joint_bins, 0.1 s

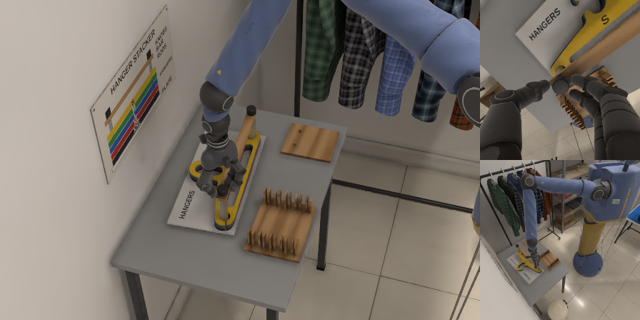R joints 0 106 -54 100 -35 7 -76, 338 -860 950, -1 0 -100, -99 13 1, 37, tips 0 -30 176, 15 29 178, -15 29 178. Torso joints 925. Base. Camera 1211 302 2504, -45 -55 -71, -75 66 -3

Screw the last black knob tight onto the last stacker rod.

122 129 132 128 130 128 92 61 128 128 128 128 128 128 128 128 128 128 128 128 128
